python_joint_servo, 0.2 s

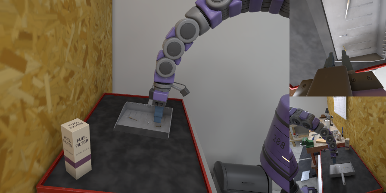R joints 0 17 21 20 -36 15 10, 551 -203 61, 3 -1 -100, -33 -94 0, 25. Torso joints 249. Camera 703 461 427, -13 -92 -38, -99 11 6
arm.servo_j([0.004, 0.295, 0.374, 0.347, -0.627, 0.265, 0.169])
arm.gripper.move(0.025)
torso.move(0.249)

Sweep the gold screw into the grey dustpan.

arm.servo_j([0.110, 0.262, 0.315, 0.404, -0.713, 0.208, 0.314])
arm.gripper.move(0.061)
